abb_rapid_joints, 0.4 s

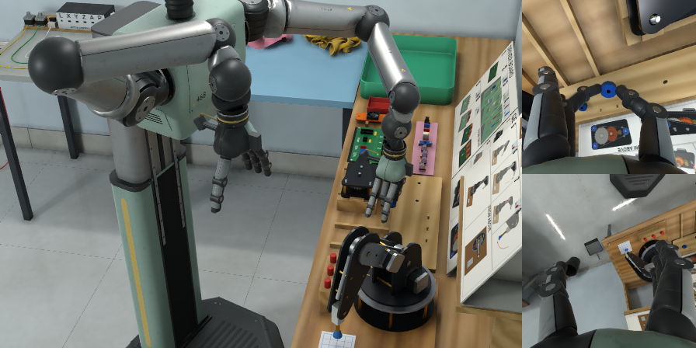R joints 159 51 -131 125 -83 40 61, 400 -296 456, 1 0 -100, 0 100 0, 126, tips 0 -75 145, 23 74 147, 0 74 147, -23 74 147. L joints 75 49 -96 99 -73 -12 44, 494 269 80, 1 -2 -100, 8 100 -1, 19, tips 0 19 144, 23 -84 143, 0 -18 146, -23 -77 145. Torso joints 798. Camera 1134 -1301 1353, -46 68 -57, 84 54 -4
T_ROB_R: MoveAbsJ [158.6,51.3,-131.3,125.1,-83.4,40.1,61.0], vmax, fine, tool0;
T_ROB_R: g_MoveTo 126.1;
T_ROB_R: Set_thumb [0.0,-75.3,145.1];
T_ROB_R: Set_index [23.0,73.7,146.7];
T_ROB_R: Set_middle [0.0,73.7,146.7];
T_ROB_R: Set_ring [-23.0,73.7,146.7];
T_ROB_L: MoveAbsJ [74.6,49.1,-95.7,98.8,-73.1,-12.5,43.7], vmax, fine, tool0;
T_ROB_L: g_MoveTo 19.1;
T_ROB_L: Set_thumb [0.0,19.0,144.2];
T_ROB_L: Set_index [23.0,-84.0,143.1];
T_ROB_L: Set_middle [0.0,-17.8,145.6];
T_ROB_L: Set_ring [-23.0,-77.4,145.2];
Set_torso [798.5];

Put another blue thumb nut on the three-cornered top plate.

T_ROB_R: MoveAbsJ [158.5,51.3,-131.3,125.2,-83.4,40.0,61.1], vmax, fine, tool0;
T_ROB_R: Set_index [23.0,73.6,146.8];
T_ROB_R: Set_middle [0.0,73.6,146.8];
T_ROB_L: MoveAbsJ [79.1,56.2,-99.1,109.9,-73.9,-11.5,94.7], vmax, fine, tool0;
T_ROB_L: g_MoveTo 4.3;
T_ROB_L: Set_thumb [0.0,5.5,138.5];
T_ROB_L: Set_index [23.0,-88.6,140.0];
T_ROB_L: Set_middle [0.0,4.0,136.6];
